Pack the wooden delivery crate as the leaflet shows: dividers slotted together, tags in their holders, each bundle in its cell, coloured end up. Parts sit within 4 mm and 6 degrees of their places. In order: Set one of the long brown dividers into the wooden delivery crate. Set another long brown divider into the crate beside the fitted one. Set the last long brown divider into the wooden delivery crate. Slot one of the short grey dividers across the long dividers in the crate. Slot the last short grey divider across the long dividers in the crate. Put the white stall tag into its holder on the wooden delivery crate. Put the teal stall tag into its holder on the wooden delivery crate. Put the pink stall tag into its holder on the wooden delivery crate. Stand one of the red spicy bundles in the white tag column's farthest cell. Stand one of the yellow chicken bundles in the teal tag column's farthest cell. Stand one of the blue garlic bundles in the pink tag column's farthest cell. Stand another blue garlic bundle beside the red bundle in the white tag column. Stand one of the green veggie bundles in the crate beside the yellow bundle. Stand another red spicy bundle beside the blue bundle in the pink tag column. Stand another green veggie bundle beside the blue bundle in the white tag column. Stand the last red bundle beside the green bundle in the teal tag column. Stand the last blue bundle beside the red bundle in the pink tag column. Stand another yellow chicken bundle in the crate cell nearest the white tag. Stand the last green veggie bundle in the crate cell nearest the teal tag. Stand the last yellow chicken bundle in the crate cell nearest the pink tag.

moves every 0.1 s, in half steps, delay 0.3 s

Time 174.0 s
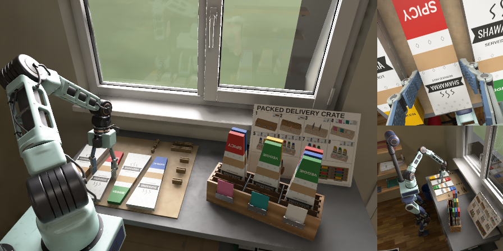C533 R409704469495597475598500478076e383578428

R504440498503500500496
R527418491510498500500
R556412483517498501500e520416448
R585420472523498503500
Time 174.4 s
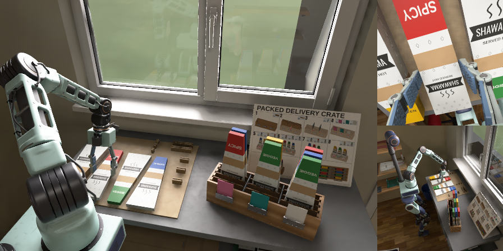C533 R409699469495597475598500478075e383577427

R599438463526498502500
R610448459526498502500
R609452458524500501500
R607454457526502500500
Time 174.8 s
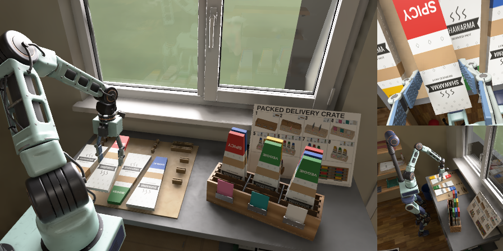C533 R423682464494599490598504480074e389559416

R607454454527502501500
R608456452527504501500
R606456451527506498500
R605454450526506495500
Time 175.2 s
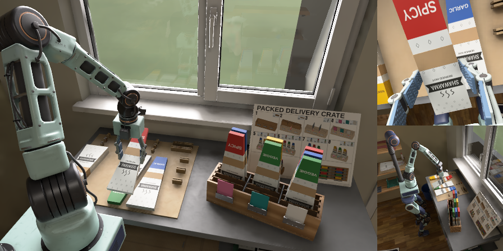C533 R447672454492599512598510481074e406542403

R603452449528506496500
R603452449528508496500
R603454449528510494500
R604454447529510492500
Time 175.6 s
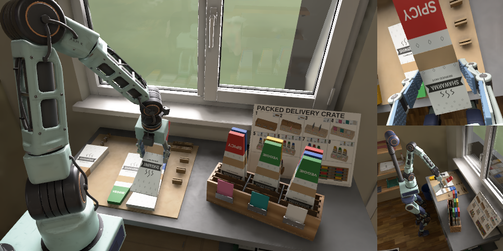C533 R470662442494594533597513480074e423533387

R602454447529512489500
R603454449529512489500
R603456449530512488500
R608456449531514486500e545516540
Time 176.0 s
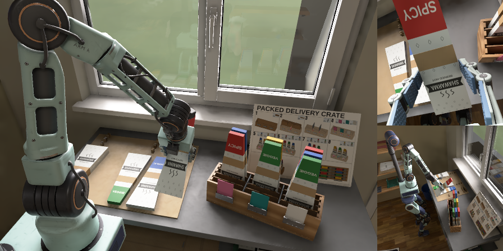C533 R493652430502584554596514476074e432530374

R608458449529516485500
R608462452532516482500
R610466453532516479500
R612472457532516479500
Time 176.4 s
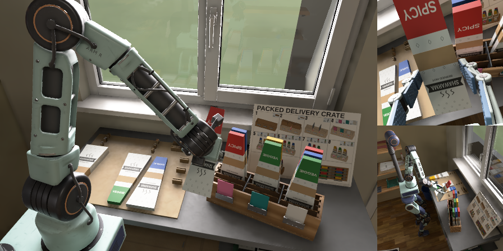C533 R515641419516569571595510469074e440532378

R611480467533516477500
R613498481532516475500
R605514495528516476500
R570528514519510485500
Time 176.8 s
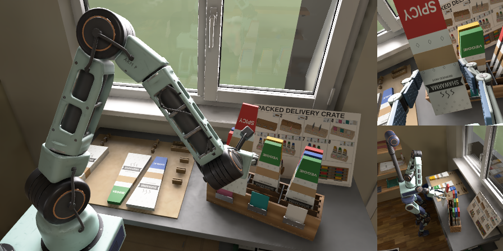C533 R539634408533547582592504460074e458540384

R533532526509506495500e537542521
R510520520
R501506511500500500500
R498500503
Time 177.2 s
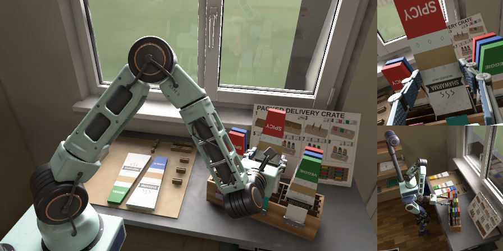C533 R558638408545527585588498453074e480553386

hold
hold
hold
R509518517501500498500
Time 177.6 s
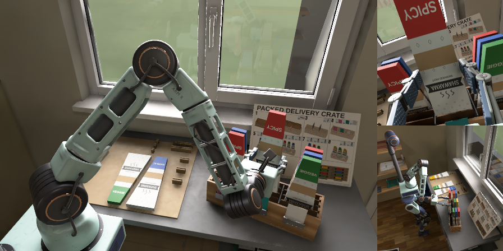C533 R559639410546526585588498453074e481556388

R517534533504500498500
R515542529
R506542512
R502546501
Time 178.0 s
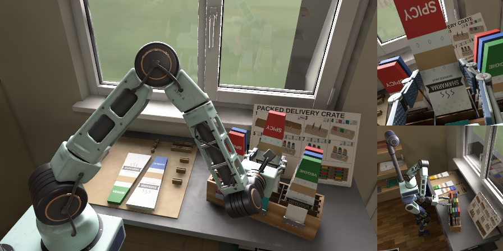C533 R560642413546525585588498453074e482557389

R501554498
R500570500e537554511
R498582499e541568512
R500582500
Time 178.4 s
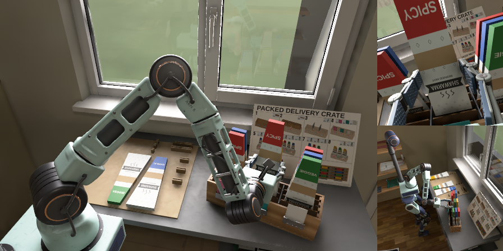C533 R562652415546524585588498453074e488565391

R500570500
R498550499
R498532499
R499514502
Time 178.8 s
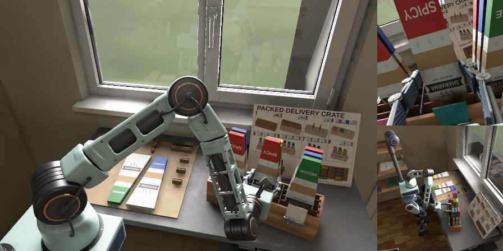C533 R562669416546524586588498453074e496578393

R500504500
hold
hold
R500500500500500500523
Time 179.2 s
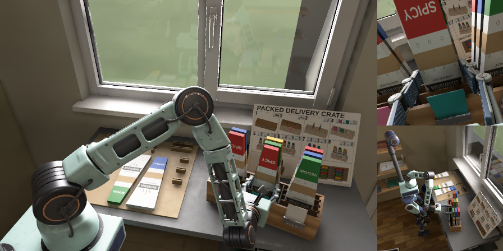C533 R562675416546525585588498453074e499584393

hold
hold
hold
hold
hold
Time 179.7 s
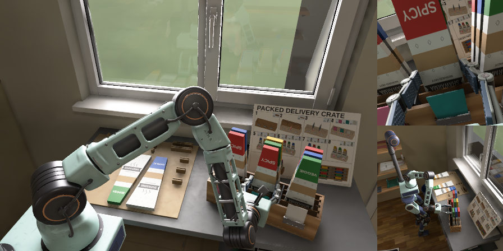C533 R562675415546525585588498453083e499584393

hold
hold
hold
hold
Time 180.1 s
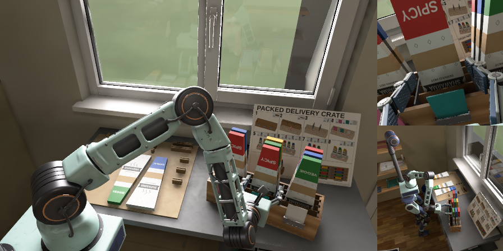C533 R562675415546525585588498453097e499584393

R487492477
R472482458499500502500e497484490
R452460458491502511500e468442505
R433444478480504522500
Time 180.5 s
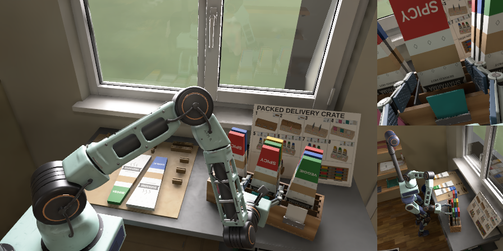C533 R562675415546525585588498453097e499584393

R415442508472502529500
R407456532470500532497
R404472549465496531500e358394526
R400486554465494529500e358412516
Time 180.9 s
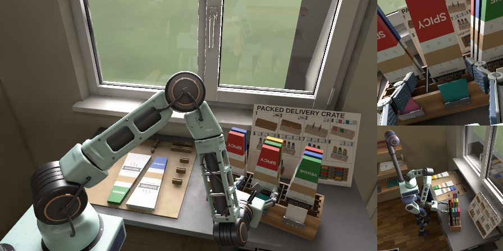C533 R552667408546535582587502451097e492572393

R400498557465492526500e370428501
R401504555463488525500e385444489
R401510555463486522500
R403516556462488519500
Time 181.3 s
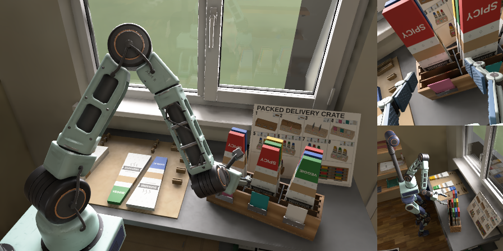C533 R531660417534562571586510450094e463548399

R403520556462486519497
R403522556462484516500e431504530
R405526553462484513500e428520553
R404530552460484512500
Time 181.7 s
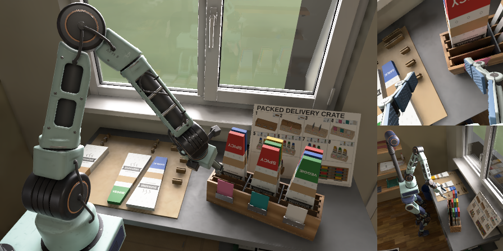C533 R510663430516583553588512454094e441539396

R405534550459484511500
R405536550459484511500
R408540547458484508500
R414544542458484505500
